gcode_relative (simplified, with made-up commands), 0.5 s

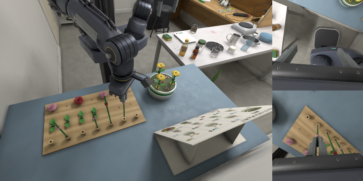R 593 -292 206, 0 1 -100, 49 -87 -1, 5. L 296 192 351, 0 0 -100, 0 -100 0, 110. Camera 863 -456 632, -49 41 -76, 59 81 6

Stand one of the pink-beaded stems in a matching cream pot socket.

T1 G91 G1 X-11.0 Y58.9 Z86.2 A0.0 B0.0 C0.0 S0.0
